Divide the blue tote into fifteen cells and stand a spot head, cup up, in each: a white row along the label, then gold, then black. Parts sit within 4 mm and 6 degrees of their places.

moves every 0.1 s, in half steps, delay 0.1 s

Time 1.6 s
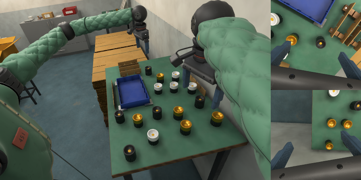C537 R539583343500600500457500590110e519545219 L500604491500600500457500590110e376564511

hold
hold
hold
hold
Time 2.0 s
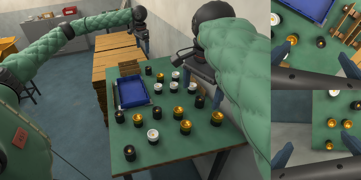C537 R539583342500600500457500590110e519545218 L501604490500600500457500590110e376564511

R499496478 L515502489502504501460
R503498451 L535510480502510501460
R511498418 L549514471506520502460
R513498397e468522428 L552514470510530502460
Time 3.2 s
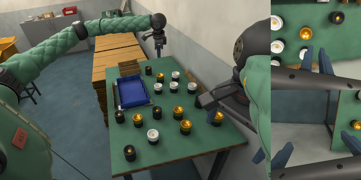C537 R544584303500600500457500590110e502555187 L526613478502599517513483598014e402564503

L546512478510536496500e547502477
L547512476510538496500
L547510476510538496500
L547514476509538493500
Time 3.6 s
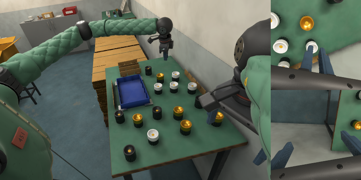C537 R544583303500600500457500590110e502554187 L537616473509597523538475589014e409564499

L549514477509538493500
L546512478509536493500
L549514477508536492500e538508477
L548516479508536492500e535510478
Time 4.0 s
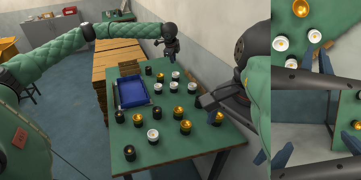C537 R544584303500600500457500590110e502555187 L549620467521594525562467572014e417565495

L546516478508536491500
L547520476507538490500
L545522482507538490500
L545526480505538489500
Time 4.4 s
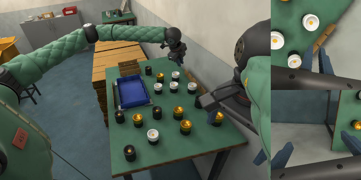C537 R544583303500600500457500590110e502555187 L558624463532592523575461554014e420567493

L545526482505536489500
L544530484505538489500
L539536486505536489500
L537542490503536488500e523540486
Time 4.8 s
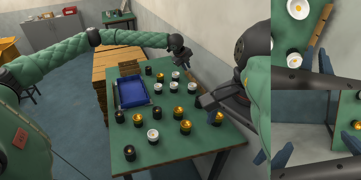C537 R544584303500600500457500590110e502555187 L568630460543589516583454531014e423573491

L535548495501528492500e525538482
L530548500501518494500
L522542500
L513528501
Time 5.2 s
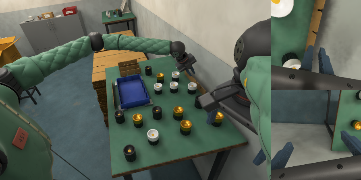C537 R544584303500600500457500590110e502555187 L576642458550586509585449515014e426581489

L504510502
hold
hold
hold
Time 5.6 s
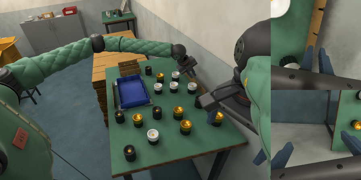C537 R544583303500600500457500590110e502555187 L577644459550586509585449515014e427582488

hold
hold
R496494500 L497496501
L496494500
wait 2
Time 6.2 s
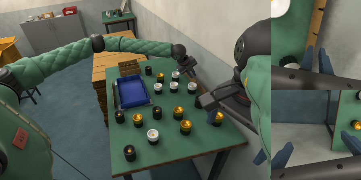C537 R544583303500600500457500590110e502555187 L577644459550586509585449515014e427582488

hold
R497496501 L502508501500502500500
L506518501
L508524501
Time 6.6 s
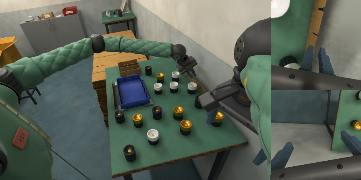C537 R544583303500600500457500590110e502555187 L577645459550586509585449515014e427582488

L506522502
L502518501
L500516500
L496512500
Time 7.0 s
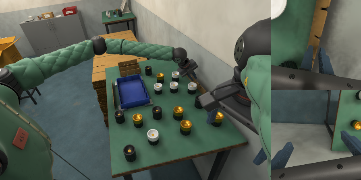C537 R544583303500600500457500590110e502555187 L579650459550586509585449514014e429585487

L493510501
L493506501e513508490
L492506499e513506490
L494506498
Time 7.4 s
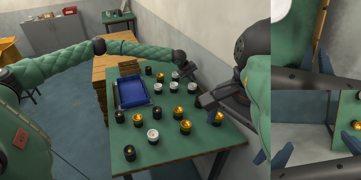C537 R544583303500600500457500590110e502555187 L578652459550586509585449515014e428586487

L494508499
hold
L497500501
hold
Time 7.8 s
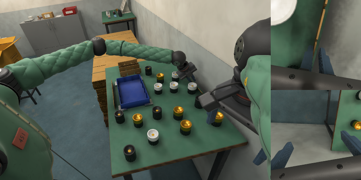C537 R544583303500600500457500590110e502555187 L577654459550586509585449515014e428587487

hold
hold
L497496501500500500486
hold
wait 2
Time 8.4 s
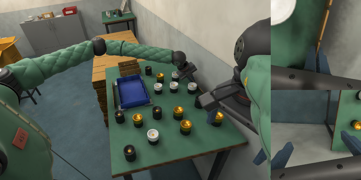C537 R544583303500600500457500590110e502555187 L578654459550586509585449515002e428587487

L496486498
L496464500
L491434501
L478408500e491466507
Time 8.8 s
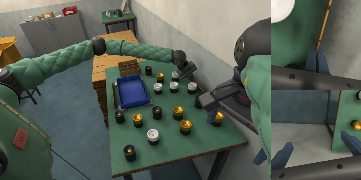C537 R544583303500600500457500590110e502555187 L577651459550586509585449515002e428586487

L454406496e480458517
L426418495499500502500
L401446493499500508500
L388466493497500516500
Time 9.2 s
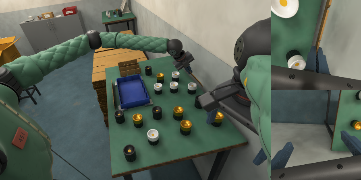C537 R544583303500600500457500590110e502555187 L569634458550586509585449515002e420577493

L384486492498498521500e451480527
L380498490500498522500
L378500490499500523500
L376502491499500523500
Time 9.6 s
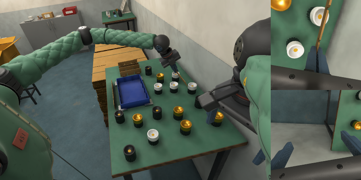C537 R544583303500600500457500590110e502555187 L546630456540591509590459516002e407572501

L377502493499500523500e452490521
L377502493499498523500
L376500491499498523500
L374502490499500523500
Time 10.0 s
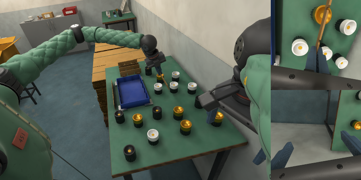C537 R544583303500600500457500590110e502555187 L521630454525596509595473516002e394569506

L376500491499500523500e450492516
L378500491499498523500
L378500491499498523500
L379504492500500522500
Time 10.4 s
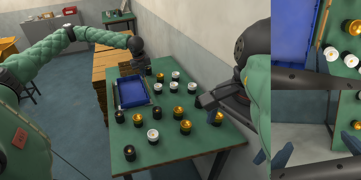C537 R544583303500600500457500590110e502555187 L495630452510599508598488517002e380567511

L388510492499500517500e447506512
L409518494e453506508
L437524495
L464526498
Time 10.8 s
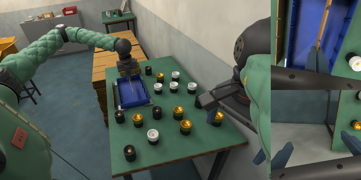C537 R544583303500600500457500590110e502555187 L473632450500600508599499517002e367568513

L486518498
hold
hold
hold
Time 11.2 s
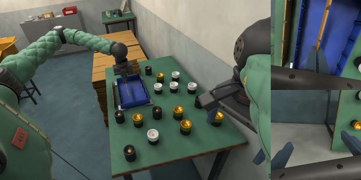C537 R544583303500600500457500590110e502555187 L469637450499600508599500517002e364570514

L497508501
L498520504501498503500
L498526504
L499522502500500500500
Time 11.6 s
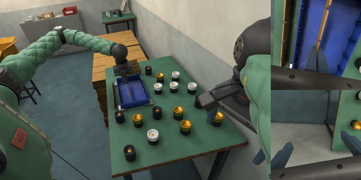C537 R544583303500600500457500590110e502555187 L469639450498600508598500518002e364571514

L499518497496500498500
L497516497493500497500
L498516499492500499500
L497520501492500499500
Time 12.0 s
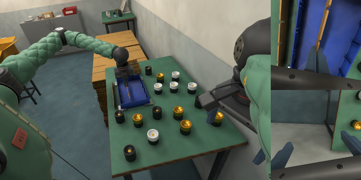C537 R544583303500600500457500590110e502555187 L469643450498600506598500518002e364573514

L497530503492500499500
L497538503494500498500
L497532501
L498524499498500499500e513508499
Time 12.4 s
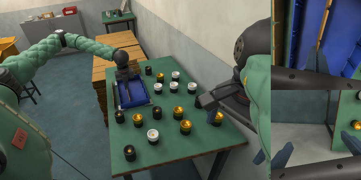C537 R544583303500600500457500590110e502555187 L469650450499600501598501518002e362577515

L498512499
hold
hold
hold
